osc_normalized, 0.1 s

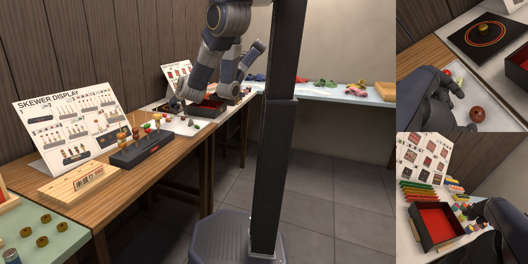R 41 -560 253, 15 -31 -94, 40 -85 34, 96, tips 15 -12 123, 21 106 124, 4 106 125, -13 107 122, -28 104 102. L 362 -329 62, -16 -26 -95, -85 53 0, 27, tips 15 -18 124, 15 -76 126, 7 -44 74, -10 -41 66, -21 -39 59. Base. Camera 40 967 497, 16 -91 -39, -99 -17 -1

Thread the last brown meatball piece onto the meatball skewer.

[0.000, 0.000, 0.000, 0.000, 0.000, 0.000, -1.00, 0.000, 0.000, 0.000, 0.000, 0.000, 0.000, 0.000, 0.000, 0.000, 0.000, 0.000, 0.000, 0.000, 0.000, 0.000, -0.007, -0.011, -0.024, 0.000, 0.000, 0.000, 0.45, 0.000, 0.000, 0.000, 0.000, 0.000, 0.000, 0.000, 0.000, 0.000, 0.000, 0.000, 0.000, 0.000, 0.000, 0.000, 0.000, 0.000, 0.000]
